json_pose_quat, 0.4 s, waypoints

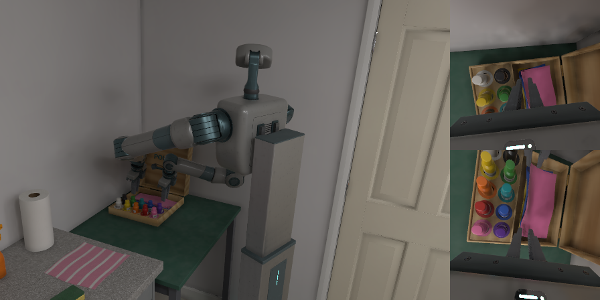R 584 35 95, 32 -10 -94, 37 -90 23, 16. L 760 111 95, 32 -11 -94, 38 -90 23, 16. Base. Camera -942 1209 1073, 64 -69 -34, -71 -70 6
{"right": {"position": [0.584, 0.035, 0.095], "rotation": [0.086, 0.963, 0.207, 0.146], "gripper": 0.016}, "left": {"position": [0.760, 0.111, 0.095], "rotation": [0.087, 0.963, 0.208, 0.145], "gripper": 0.016}, "base": [0.000, 0.000, 0.000]}

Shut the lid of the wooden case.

{"right": {"position": [0.573, 0.029, 0.136], "rotation": [0.039, 0.966, 0.204, 0.151]}, "left": {"position": [0.752, 0.104, 0.140], "rotation": [0.043, 0.966, 0.205, 0.149]}}
